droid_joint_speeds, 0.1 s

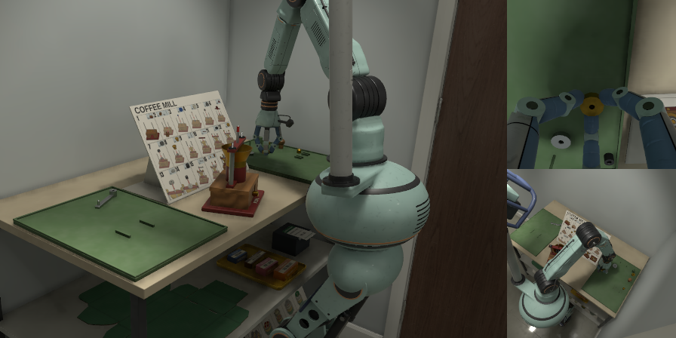R joints 26 30 117 7 26 -90, 374 -192 66, 0 0 -100, 52 86 0, 21, tips 0 -18 146, 16 9 147, -16 9 146. Torso joints 287. Base. Camera -533 1267 563, 52 -79 -32, -82 -56 6

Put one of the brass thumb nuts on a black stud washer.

[-0.22, -0.55, 0.30, -0.09, 0.24, 0.31, 0.96, 0.000, 0.012, -0.008, -0.012, -0.005, -0.013, 0.005, -0.014, -0.013, 0.000, 0.000, 0.000, 0.00]
